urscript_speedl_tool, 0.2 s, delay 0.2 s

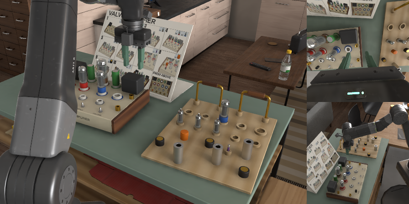R -64 423 1001, 0 100 0, 89 0 -45, 44. Base. Camera 610, 0 49 87, 100 -1 0

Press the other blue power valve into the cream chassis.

speedl(in_tool([0.045, 0.230, 0.033, 0.00, 0.00, 0.00]), a=5)
rq_move(152)
set_base([0.000, 0.000, 0.00])
